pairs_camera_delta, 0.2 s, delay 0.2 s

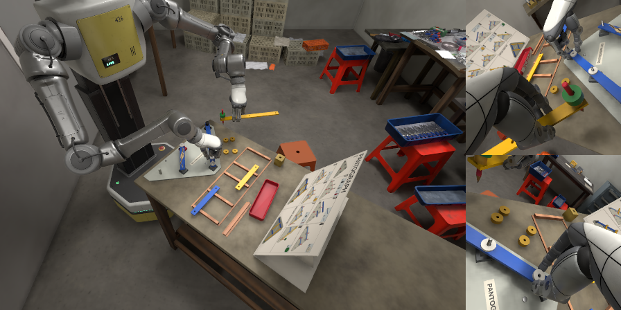R -89 5 1024, -4 66 75, 99 -9 13, 7, tips 16 33 134, 17 66 136, 7 47 72, -11 45 64. L 11 -178 1109, -3 66 75, -16 -74 65, 16, tips 16 -33 134, 25 -65 135, 7 -65 135, -11 -47 61. Base. Camera 822, 3 -66 -75

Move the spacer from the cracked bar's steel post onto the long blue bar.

R: position x=+0 y=+3 z=+3 rotation rx=+0.0 ry=+0.3 rz=-0.2 grip=-7 thumb thumb_x=+0 thumb_y=+5 thumb_z=-1 index index_x=+0 index_y=-5 index_z=-1 middle middle_x=+0 middle_y=+0 middle_z=+1 ring ring_x=+0 ring_y=+0 ring_z=+0 | L: position x=+0 y=+0 z=+0 grip=-14 thumb thumb_x=-2 thumb_y=-16 thumb_z=-5 index index_x=-1 index_y=+8 index_z=-3 middle middle_x=-1 middle_y=+8 middle_z=-4 ring ring_x=+0 ring_y=+0 ring_z=+0 | base forward=+0 left=+0 turn_left=+0.0
